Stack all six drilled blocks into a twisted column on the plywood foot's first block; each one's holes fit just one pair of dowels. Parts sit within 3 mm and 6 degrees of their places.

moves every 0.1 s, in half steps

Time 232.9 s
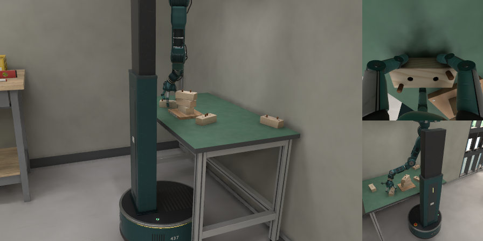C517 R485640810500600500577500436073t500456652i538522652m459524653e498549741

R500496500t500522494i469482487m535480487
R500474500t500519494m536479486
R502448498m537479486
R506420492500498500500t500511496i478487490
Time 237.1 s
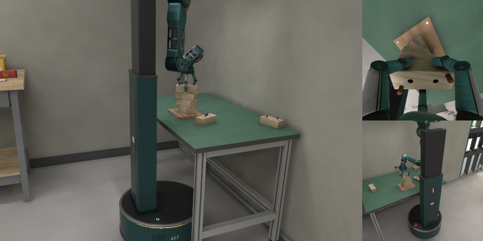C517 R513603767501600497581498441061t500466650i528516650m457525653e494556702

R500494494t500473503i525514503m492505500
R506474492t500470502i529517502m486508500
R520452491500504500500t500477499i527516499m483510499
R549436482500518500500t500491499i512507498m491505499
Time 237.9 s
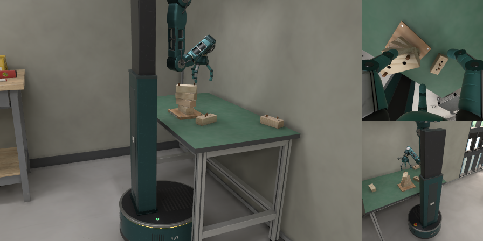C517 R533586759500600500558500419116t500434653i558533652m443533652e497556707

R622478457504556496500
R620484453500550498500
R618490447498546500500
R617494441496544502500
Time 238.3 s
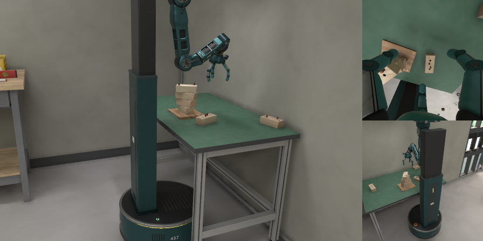C517 R560583748500600501522501402116t500434653i558533652m443533652e507555712

R615498437494544502500
R615500441496544502500
R618500447498544500500
R620502449498544498500
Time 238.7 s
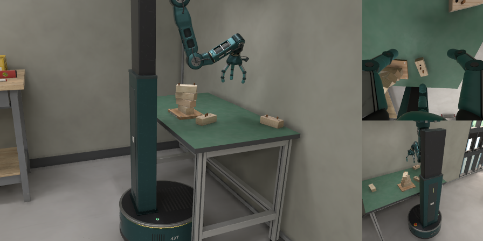C517 R584582736498600500491500400116t500434653i558533652m443533652e522552712

R620504449498546498500
R620506449500548498500
R620506449500550496500
R620508449498554496500
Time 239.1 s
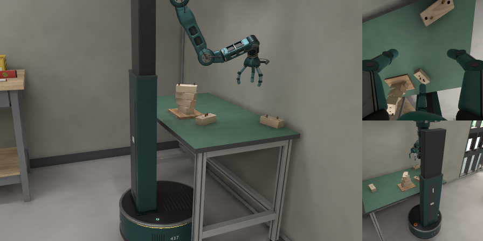C517 R605583727498600500462500408116t500434653i558533652m443533653e537547709

R618510451498556496500
R612510453498558496500
R604510456500554496500
R581508468500540498500
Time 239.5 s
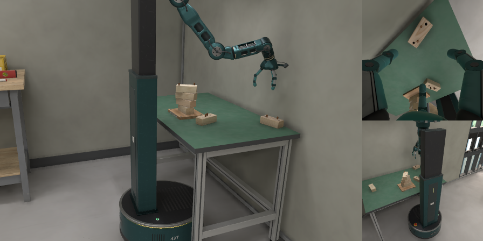C517 R630586716499600501427500432116t500434653i558533652m443533653e551538707

R557506476498524498500
R531502487498512496500
hold
R500500502
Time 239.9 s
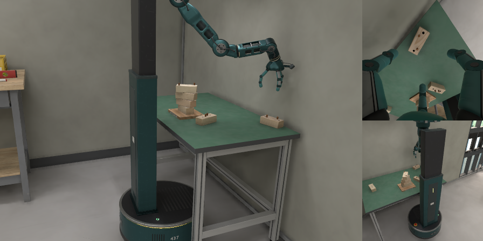C517 R636586714500600500422500438116t500434653i558533652m443533653e556533706

hold
hold
hold
R500504500
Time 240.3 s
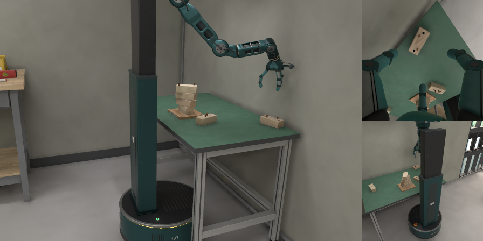C517 R635586714500600500422500438116t500434653i558533652m443533653e556534706

R500512500e502508500
R500524500e502522500
R500538500e502536500
R500548500e502542500
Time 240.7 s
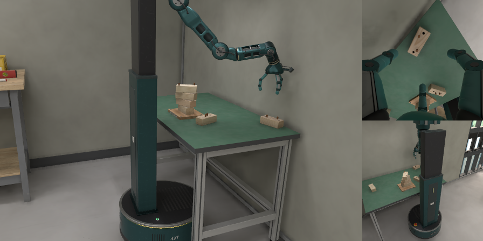C517 R635592714500600500422500438116t500434653i558533652m443533653e556538706

R500552500e500542500
R500548500e502540500
R500540500e502540500
R500538500e502542500
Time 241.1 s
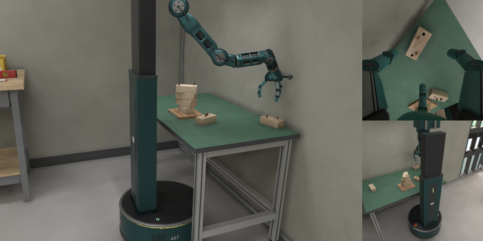C517 R636602714500600500422500438116t500434653i558533652m443533653e556546706

R500540500e502542500
R500540500e502542500
R500540500e502542500
R500542500e502542500
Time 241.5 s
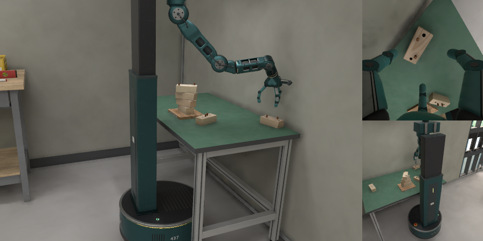C517 R636610714500600500422500438116t500434653i558533652m443533653e556555706

R500544500e500542500
R500542500e500542500
R500542500e500542500
R500540500e500542500
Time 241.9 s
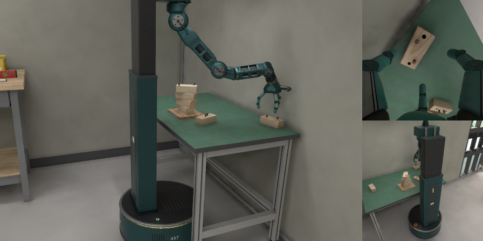C517 R636619714500600500422500438116t500434653i558533652m443533653e556563706

R500538500e502542500
R500532500e502542500
R500520500e502532500
hold
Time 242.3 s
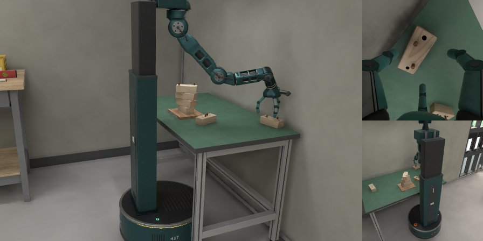C517 R636625714500600500422500438116t500434653i558533652m443533653e556572706

hold
hold
hold
R506516504t500501500i498499500m501499500
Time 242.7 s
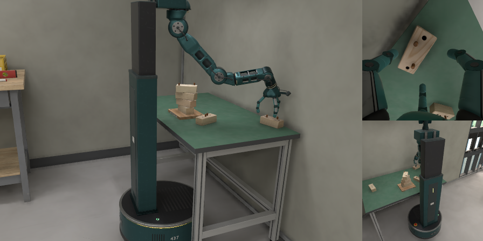C517 R636625714500600500422500438116t500434653i557533652m443533653e556572706

R512534509t500507500i493496500m506496500
R512554509t500511500i489494500m510494500
R508562504500500500500t500510500i489494500m510494500
R502558500t500507500i489494500m510494500
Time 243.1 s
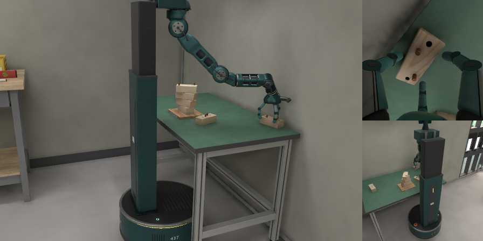C517 R638636715500600500422500438093t500445653i546527652m453527652e558569706

R502540498t500504500i489494500m510494500
R500522500t500504500i490494500m510494500
R500508500t500506500i495497500m510494500
Rt500510500i496498500m504497500
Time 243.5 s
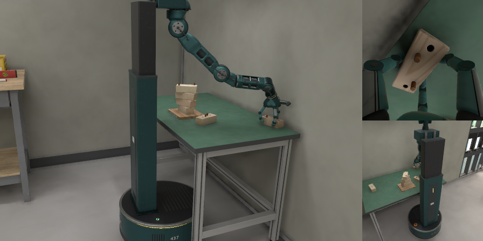C517 R638640715500600500422500438074t500449653i537521652m463521653e559568706

Rt500501500i499500500m501500500
Rt500509499i487493497m512493497
Rt500519496i476486492m524486491
R498496500t500527493i469482487m531482486
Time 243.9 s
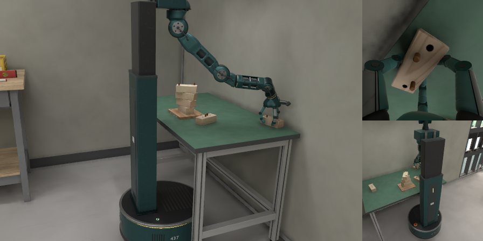C517 R638640715500600500422500438060t500449653i528516650m472516650e559568706

R498472502t500529492i476486489m524486489
R496442502t500530493i484490493m516490493
R490408504500494500500i482489491m518490491
R482384505500486500500
